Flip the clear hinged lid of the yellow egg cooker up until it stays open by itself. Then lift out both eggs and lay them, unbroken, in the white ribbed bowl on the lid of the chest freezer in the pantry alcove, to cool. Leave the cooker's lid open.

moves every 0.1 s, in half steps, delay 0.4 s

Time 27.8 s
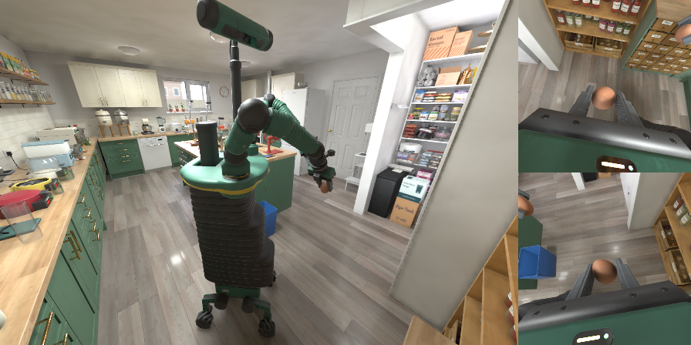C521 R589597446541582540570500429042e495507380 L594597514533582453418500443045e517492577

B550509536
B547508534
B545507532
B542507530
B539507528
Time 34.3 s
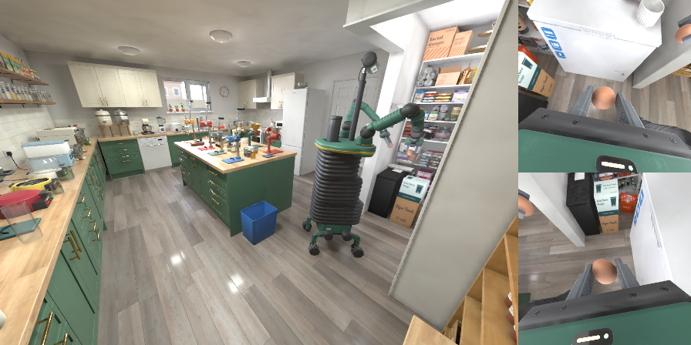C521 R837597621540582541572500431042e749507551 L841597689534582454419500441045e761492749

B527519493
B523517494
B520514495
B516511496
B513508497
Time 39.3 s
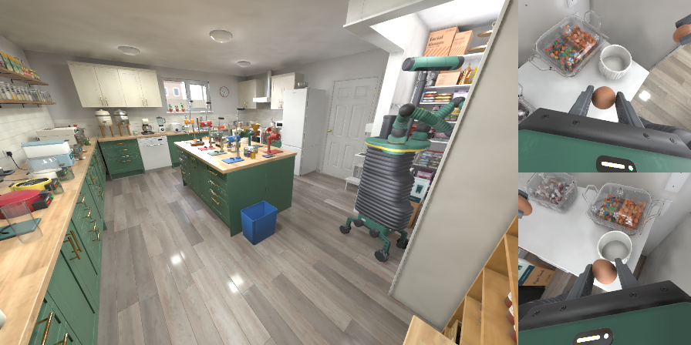C521 R869599539555582486475500403042e767508581 L928597570477582448409500542045e945492667

R570568460503494516500
R566570460501494518500
R559574466500496514500
R550574473499498506500
R530560485498500502500
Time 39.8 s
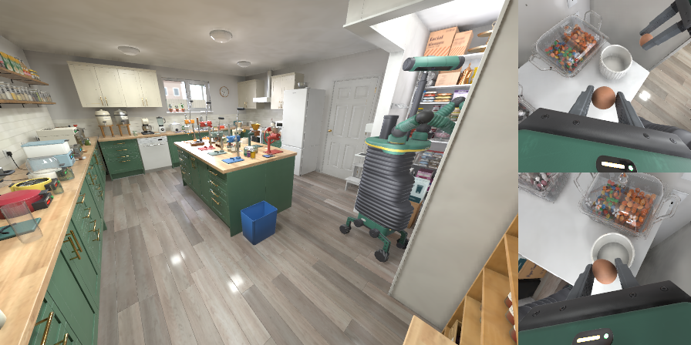C521 R885615529544589492480501402042e788518565 L929597569477582448409500542045e945492667

R513542496
R502520500
hold
hold
hold
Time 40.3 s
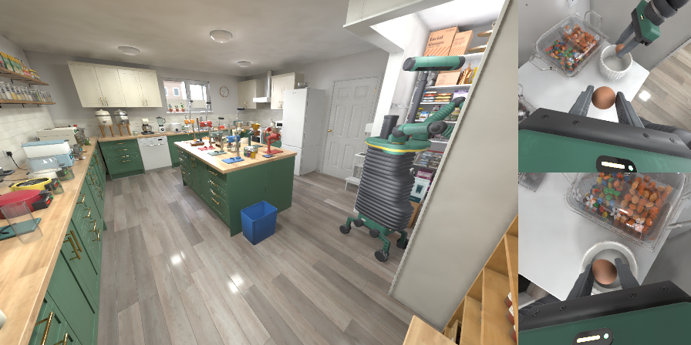C521 R898634522537593494483501401042e809535557 L929597569476582448409500542045e945492667

R498498502
hold
R498504502
R502518502
R506536499
R508554499
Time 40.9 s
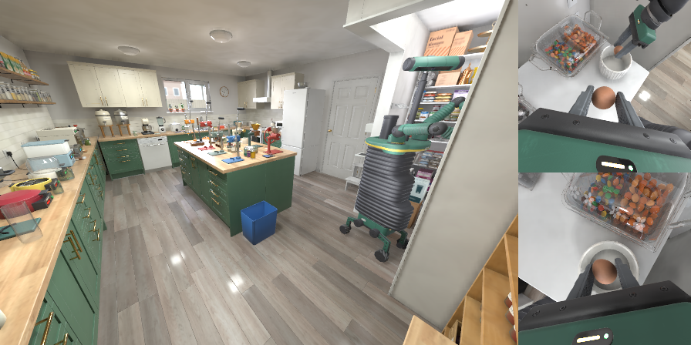C521 R899636522537593494483500401042e810537557 L929597570476582448409500542045e945492667

R510562498
R512564498
R510562498
R510558500
R508546501
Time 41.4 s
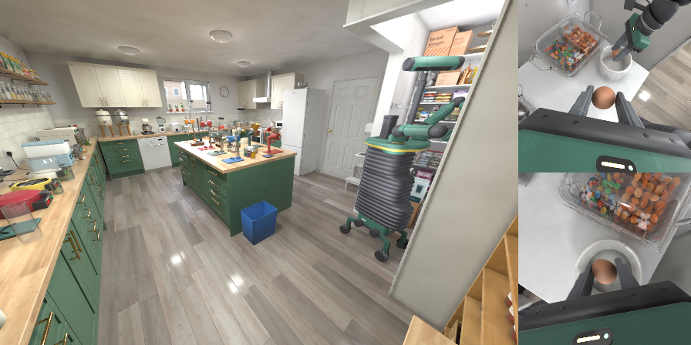C521 R900643521537593494483500401042e813543556 L929597570476582448409500542045e945492667

R504532501
R500520500
R500512502
R500510502
R500508502
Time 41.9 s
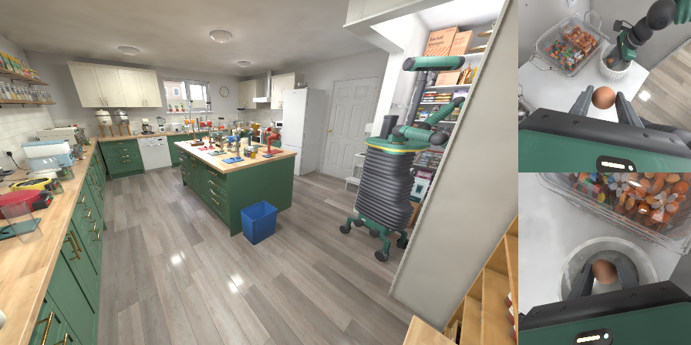C521 R903660521537593494483500401042e819556557 L929597570476582448409500542045e945492667

R500506502
hold
R498506502500498500500
hold
R498506500500500500500
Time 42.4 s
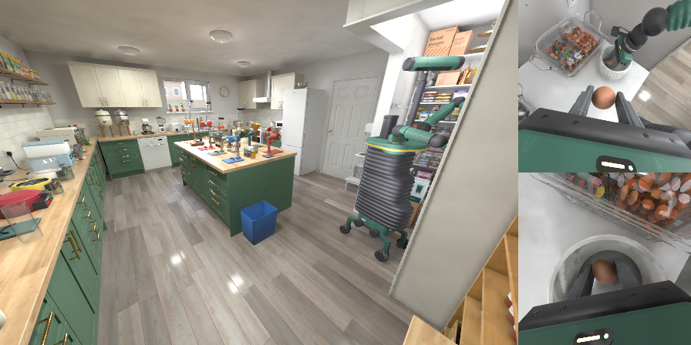C521 R904664521537593494483500401043e820559557 L929597570476582448409500542045e945492667

R498498500
hold
hold
hold
hold
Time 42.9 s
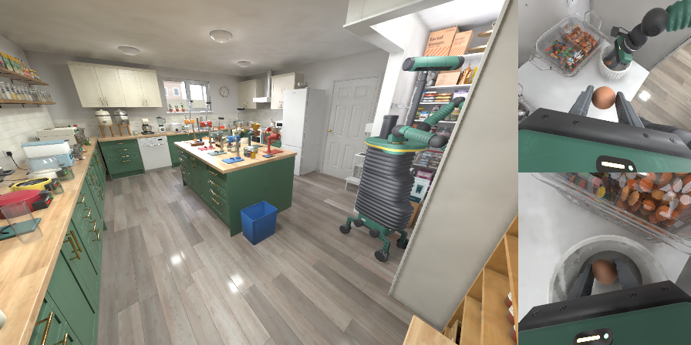C521 R904664521537593493484499401043e821559557 L929597570476582448409500542045e945492667

R498496502
hold
hold
hold
R498496502500500500512
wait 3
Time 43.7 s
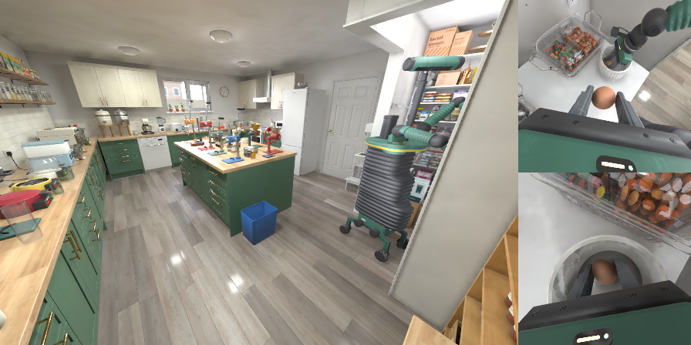C521 R904664520537593493484500401042e821559557 L929597570476582448409500542045e945492667

R496490501
R492478501
R488454504
R485428505
R481410505 L493500497
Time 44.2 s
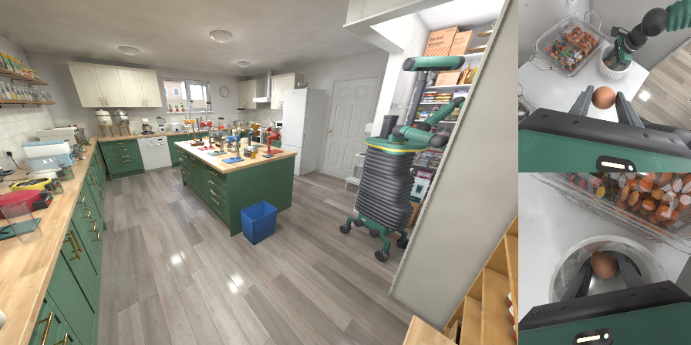C521 R904664521537593493484500401054e821559557 L929597570476582448409500542045e945492667

R479404506 L489508484502500498500
R473404511 L480520467506502497500
R465410520502500498500 L473532448508504497500
R453418536501500494500 L465540435509504494500
R442430550501498492500 L461544427509504494500
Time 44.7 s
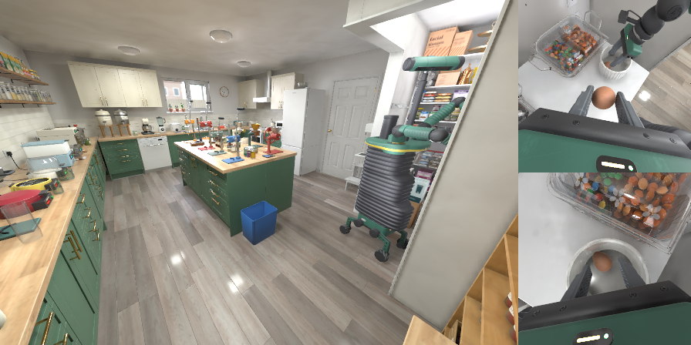C521 R901649521537593493483499401054e815548556 L928597569476582448409500542045e945492666

R433438560500498490500 L459544426509504494500
R432442564500500490500 L459544428509502492500
R432442566500500490500 L461546427509502492500
R432442566500498490500 L463546425509504494500e465556411
R436446564500498490500 L465544427509504494500e466564419
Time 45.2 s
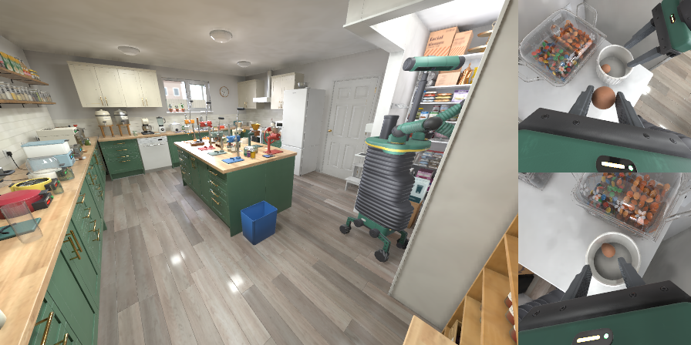C521 R890628529541591492484499401054e800528559 L921608553477587456411499545045e941496645

R441448561501500492500 L468542432507502495500
R450456553501500492500 L473534446505502495500
R464468541 L482522463503502495500
R480480526501498496500 L490512479
hold
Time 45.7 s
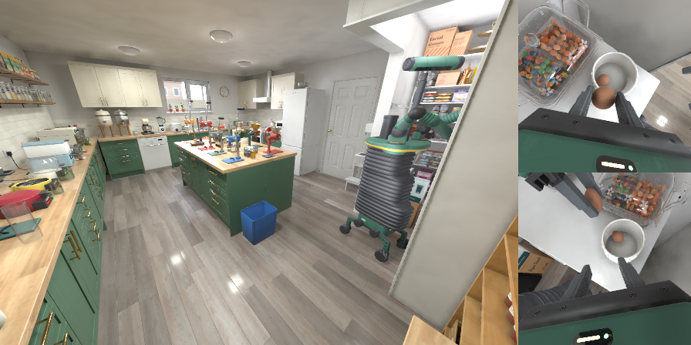C521 R872613545549587491483499401054e779511571 L911621533480591465413499549045e932509621

L502498500
hold
hold
hold
L486506498500506500500
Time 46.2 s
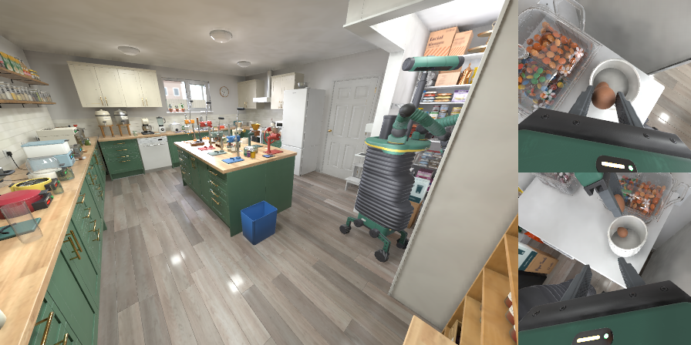C521 R865608552553585491483500401054e767507581 L907626526482593468413500550045e926518612

L468518493500512500500
R500496502 L449534484500520500500
L438546480500524500500
L444560481500518500500
L463570486498508500500
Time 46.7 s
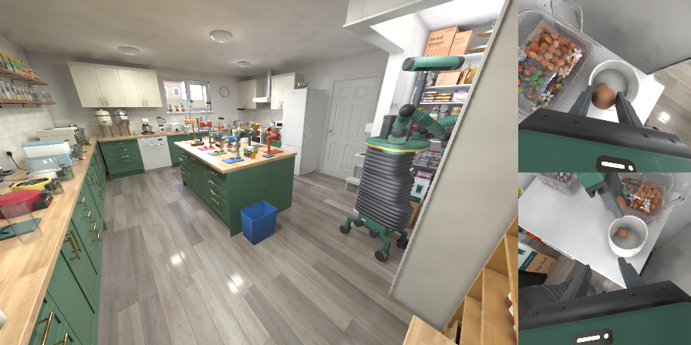C521 R865608552552585492484501401054e767508581 L905627525481593468415500552045e925518612

L480572489
L490570491498500500500
L493570493
L493566493e488572490
L495552495
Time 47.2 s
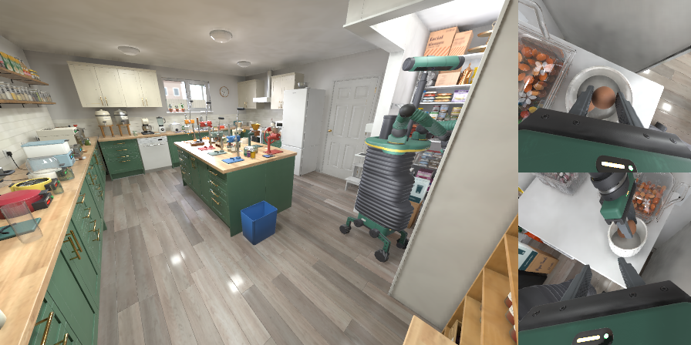C521 R865608552553585492484501401054e767508581 L892643520476593472423500564045e920533604

L498536498
L498522500
L498514500
L500510500
L500508502
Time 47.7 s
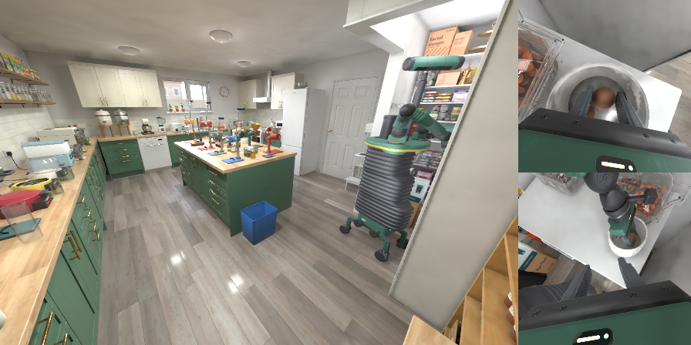C521 R865608552552585492484501401054e767507581 L890660517476593471423500564045e916550600

L500504502
hold
hold
hold
L501500504500500500512
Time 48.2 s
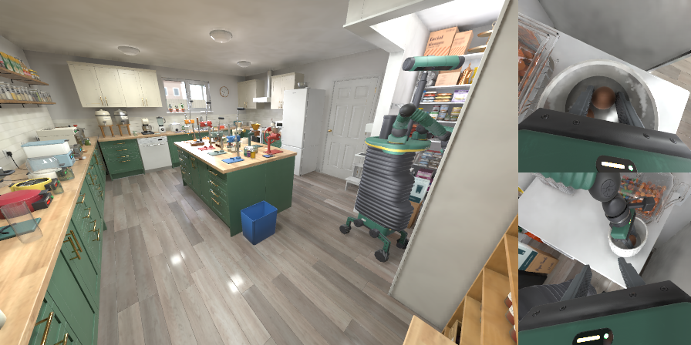C521 R865608552553585492484501401054e767507581 L890664516476593471423500563045e914556600

hold
hold
hold
L503486504
L503472506
L506452509
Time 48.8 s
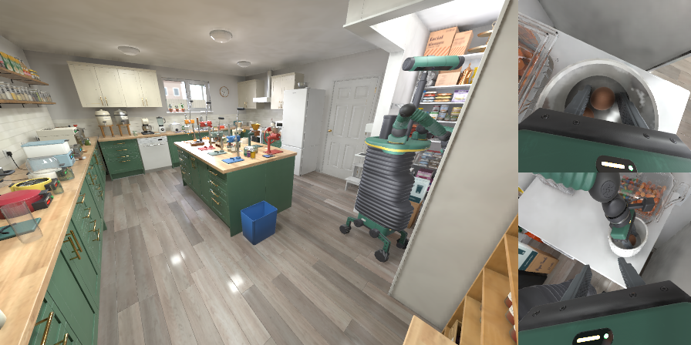C521 R865608552552585492484501401054e767507581 L890665517476593471423500564057e914556600

L509432515
L511416516
L513408516
L515408520e524430522
Re506496501 L522410525500500502500
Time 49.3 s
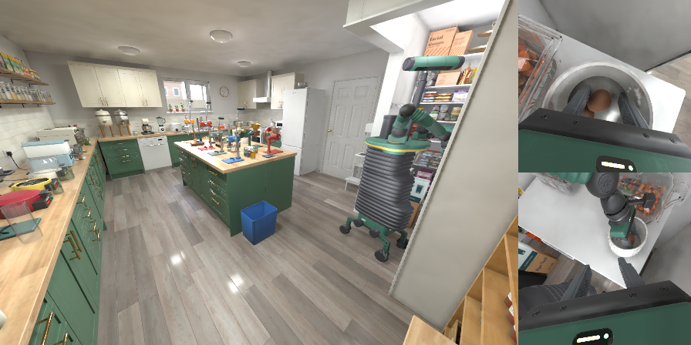C521 R865608552553585492484501401054e767507581 L890660517476593471423500563057e916551600

L532416533497496505500
L548426545493492507500
L558436553491488508500
L562440556489486508500
L562444554489486508500
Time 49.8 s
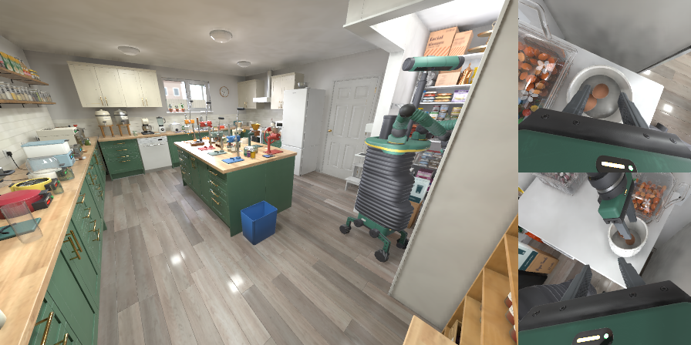C521 R865608552553585492484501401054e768507581 L894638521476592470422501563057e922530606

L559448551491488508500
L548458543493492507500
L534470531495494507500
L519482517497496505500
L507490507
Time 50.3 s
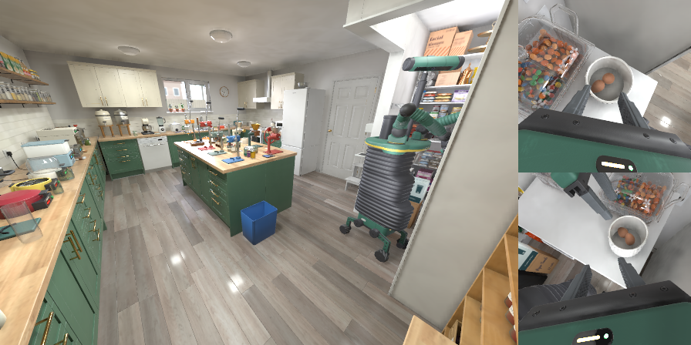C521 R865608552553585492484501401054e768507581 L908621534475588459416501554057e935511622

hold
hold
L500498502
hold
hold
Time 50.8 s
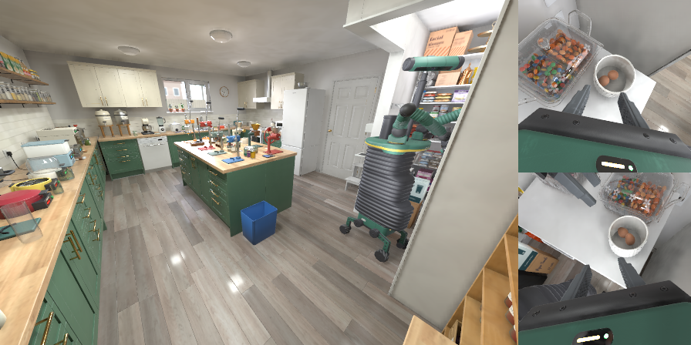C521 R865608552552585492484501401054e768507581 L916614540474585454413500550057e941506632

hold
L500498502
hold
hold
hold
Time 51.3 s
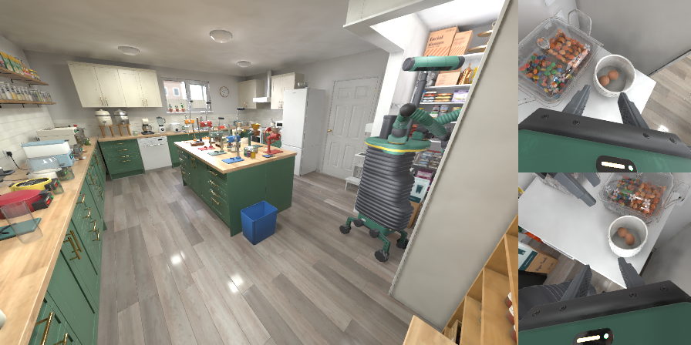C521 R865608552552585492484501401054e768507581 L916615540473585454413500550057e942507632

hold
hold
hold
hold
hold
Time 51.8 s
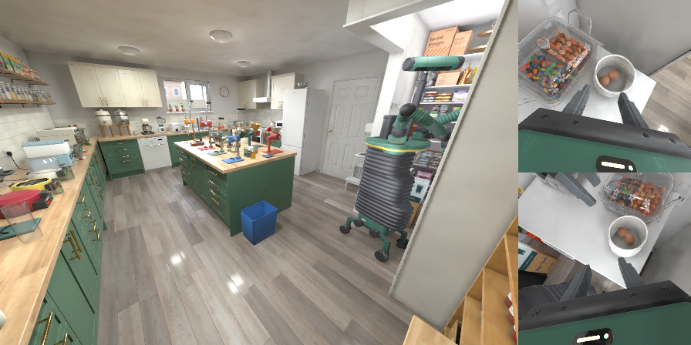C521 R865608552552585492484501401054e768507581 L916615540473585454413500550057e942507632

done
